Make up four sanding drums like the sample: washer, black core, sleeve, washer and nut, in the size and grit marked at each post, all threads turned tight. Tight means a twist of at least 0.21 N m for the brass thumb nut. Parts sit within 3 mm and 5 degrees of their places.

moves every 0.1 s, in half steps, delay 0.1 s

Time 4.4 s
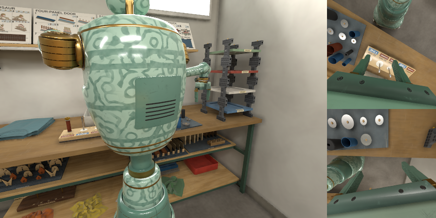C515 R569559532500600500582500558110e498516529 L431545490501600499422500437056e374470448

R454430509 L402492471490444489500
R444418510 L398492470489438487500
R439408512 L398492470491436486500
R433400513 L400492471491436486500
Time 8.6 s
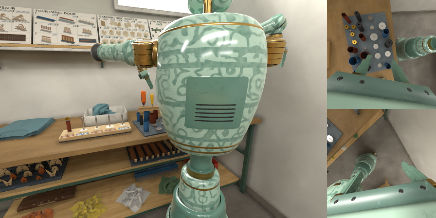C515 R654502485500600501600500493110e588473493 L485538533542591501501500400056e422483472

hold
hold
hold
hold
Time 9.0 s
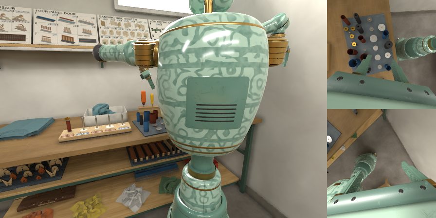C515 R654502485500600501600500492110e588473492 L485538534542591500501500400056e422483472

hold
hold
hold
hold
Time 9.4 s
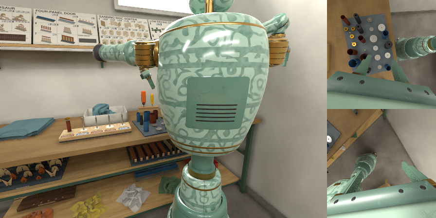C515 R654502485500600501600500492110e588473493 L486538533542591500501500400056e422483472

hold
hold
R500506500e501508502 L500506500e501510502
R500516500e501520504 L500518500e498528501
R500530500e502534508 L500530500e496546501
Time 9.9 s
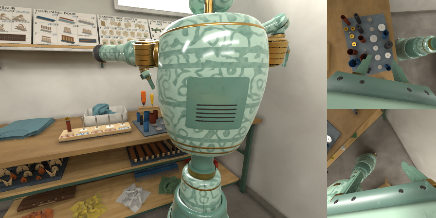C515 R654504485500600501600500492110e588475493 L486540534542591501501500400056e422486472

R500540500e503544510 L500540500e497556503
R500548500e503550510 L500550500e497560503
R500544500e501546510 L499546498e497552503
R500544500e501546510 L499544498e497550503
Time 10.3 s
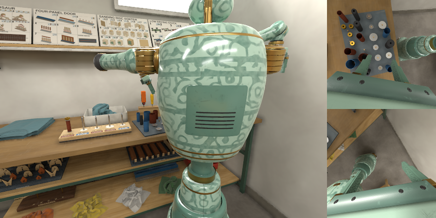C515 R654513485500600501600500492110e588485495 L486549534542591500501500400056e422497473

R500538500e501542510 L499538498e497548503
R500538500498500501500e503540510 L500540500498500501500e497548505
R499542498e501542510 L500542500e497550505
R499542498e501542510 L502540499e497548503
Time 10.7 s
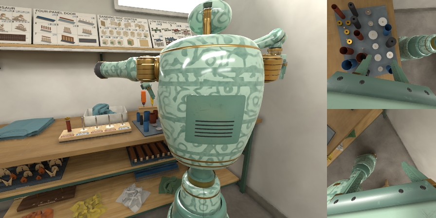C515 R654522485500600500600500492110e589494497 L485558534542591500501499400056e421508474

R500534500e501536510 L502534499e496542501
R502532499e503534510 L499534498e497540503
R502532499e503532510 L499532498e494540502
R500536500e502536512 L500536500e495544504
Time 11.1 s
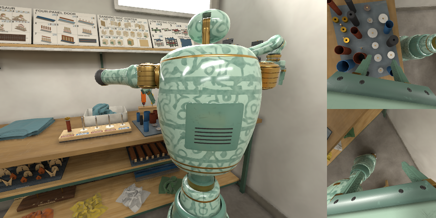C515 R655529485500600500600500492110e589502499 L486566534542591500501499400056e420517474

R499542498e502544514 L500542500e495552504
R499544498e502546514 L500544500e495554504
R499542498e502542514 L499542498e495552504
R501542497e502542514 L501542497e495552504
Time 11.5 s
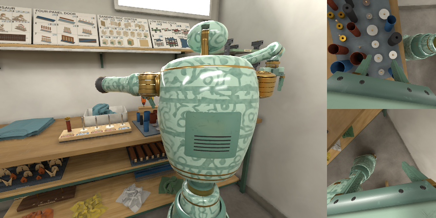C515 R654538485500600500600500492110e590511502 L486575534542591500501499400056e419527475

R501540497e504540513 L501540497e495550504
R499538498e504538513 L500536500e495548504
R499534498e504536513 L500532500e495548504
R499526498e504528513 L499526498e495546504
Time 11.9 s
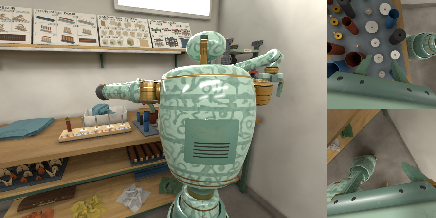C515 R654547485500600500600500492110e591519505 L486583534542591500501499400056e418538476

R501514497502500499500e505516509 L499514498502500499500e496532501
R501506496 Le497516499
L501498497
hold
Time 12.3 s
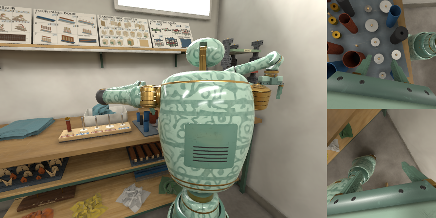C515 R655548485501600501600500492110e591520506 L485584533542591501501500400056e418542476

hold
hold
hold
hold
hold
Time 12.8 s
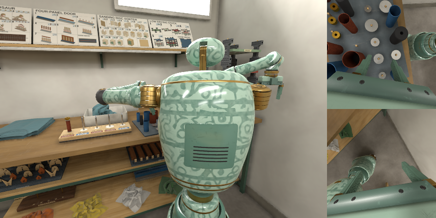C515 R655549485500600501600500492110e591521506 L486585533542591500501500400056e418542476

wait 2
L503514501
L505534503
L505558503
L503572501
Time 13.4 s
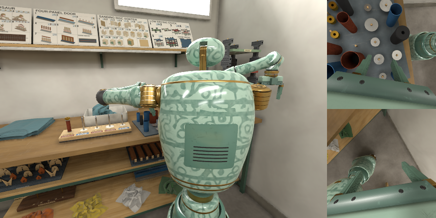C515 R655549485500600501600500492110e591521506 L486589534542591500501500400056e418544476

L500574500
L499568498
L500552500
L500532500
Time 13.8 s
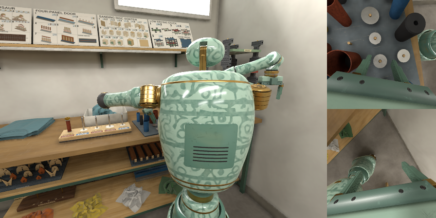C515 R654549485500600501600500492110e591521506 L486604534542591500501500400056e419549476

L499516498
L499510498501500502474
hold
hold
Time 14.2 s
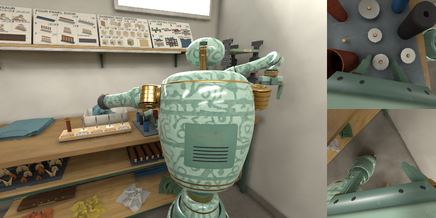C515 R654549485500600501600500492110e591521506 L486608534542591501501500400044e419550477

hold
L500496500
L500478500
L500454500
L501416497
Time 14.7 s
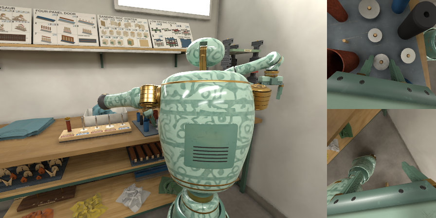C515 R654549485500600501600500492110e591521506 L486605534542591501501500400043e419548476

L497388497499498498500
L472390492499486498500
L441412486500472500500
L409438479500454500500
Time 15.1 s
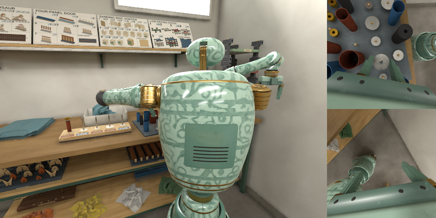C515 R655549485500600501600500492110e591521506 L483585533542591504508500400043e415541471

L389456475500438500500
R499498498 L379470470500430500500
L378478468500428500500
L378486466500428500500
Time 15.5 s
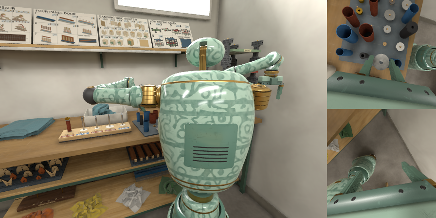C515 R654549485500600501600500492110e591521506 L460576528536591522550501414043e409533447

L377494464498428501500e497472394
L374498463498430501500e504478402
L372498462500430500500e509484413
L372498462500428500500
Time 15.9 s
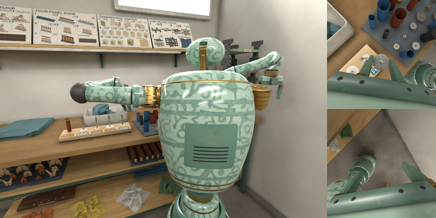C515 R654548485500600501600500492110e591521506 L434575520521591536587500450043e409528426

L374498461501428502500
L374500461499430503500
L372500462501430502500e511494463
L372498462501428502500e508498474
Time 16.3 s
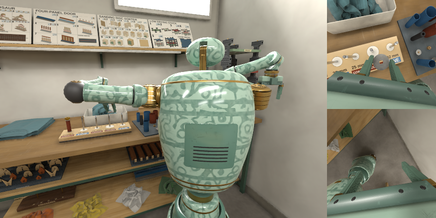C515 R654548485500600501600500492110e591521506 L407575512501591542600499500043e412525415

L371498460501430502500e506496485
L375498459498440501500e503494495
L383498463498454501500e499498503
L411498472499474503500
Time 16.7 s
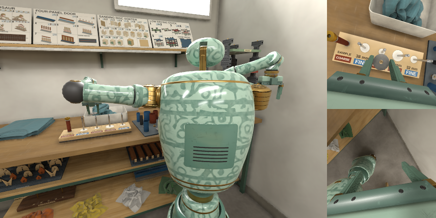C515 R654548485500600501600500492110e591521506 L381575504482591538590499544043e413525413

L444500483501490502500
L472500492
L486498496
hold
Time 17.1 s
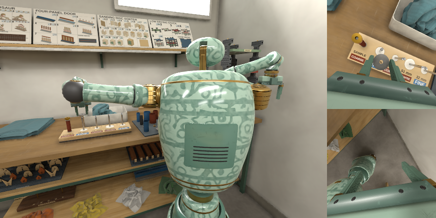C515 R654549485500600501600500492110e591521506 L370575500479591536586499552043e413525414

hold
hold
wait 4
L496502508
L491504518
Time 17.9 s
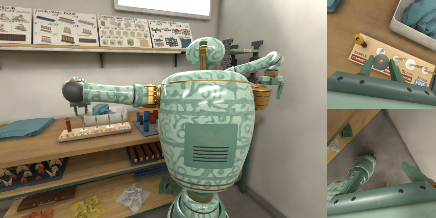C515 R654548485500600501600500492110e591521506 L369575500479591536586500551043e413525415

L486506528
L483508531
L484512528
L488516523
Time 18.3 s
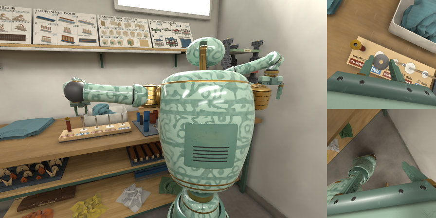C515 R654548485500600501600500492110e591521506 L366577506479591536586499551043e411526421

L494516513
L497514503
L499512498
L501514497
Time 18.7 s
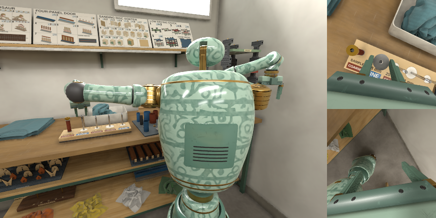C515 R654548485500600501600500492110e591521506 L365580508479591536586500551043e410527423

hold
hold
hold
hold
hold
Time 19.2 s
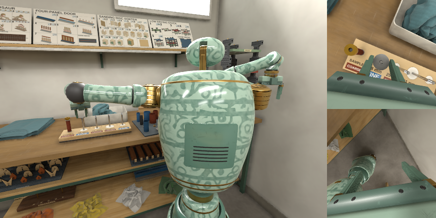C515 R654548485500600501600500492110e591521506 L365582508479591536586500551043e410527423

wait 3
L502512499
L500528500
L500546500
L499558498
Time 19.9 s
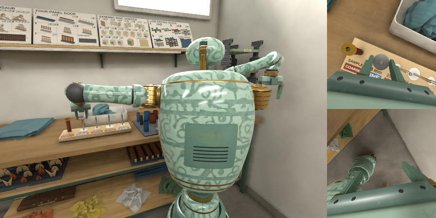C515 R654548485500600501600500492110e591521506 L365587508479591536586500551044e410528424

L501564497e497520505
L499560498
L500548500
L501538497
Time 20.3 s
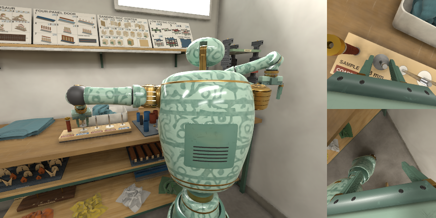C515 R654548485500600501600500492110e591521506 L365600508479591536586500551044e409532425

L501522497
L499510498
hold
hold
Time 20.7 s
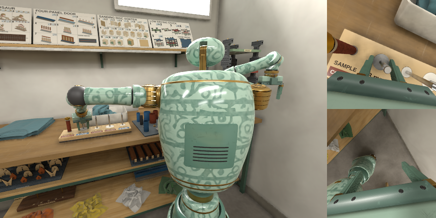C515 R654548485500600501600500492110e591521506 L365603508479591536586500551044e409532426

L502500499
hold
hold
L499498498500500500512
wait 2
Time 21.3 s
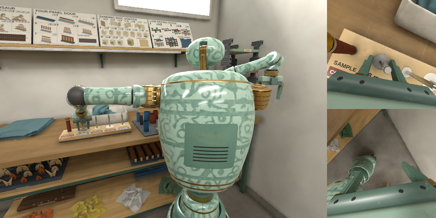C515 R654548485500600501600500492110e591521506 L365603508479591536586500551056e409532426

hold
L500496500
L502478499
L502452499
L500416500
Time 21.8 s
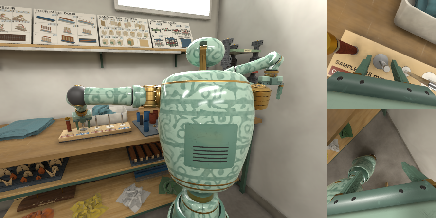C515 R654548485501600501600500492110e591521506 L365599508479591536586500551056e409531425

L500390500
L507384502e503482491
L518398505500502500494e503486495
L552436517500506500500e503490495
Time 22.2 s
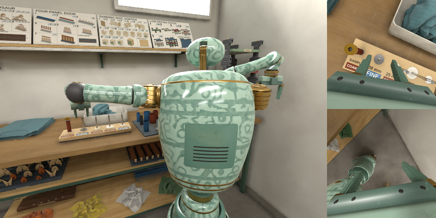C515 R654549485501600501600500492110e591521506 L367577508479591537586500551050e410527422

L587474528498510501500e501494497
L613496537500516500500e500498500
L626504539500524500500e498504507
L633504541499530498500
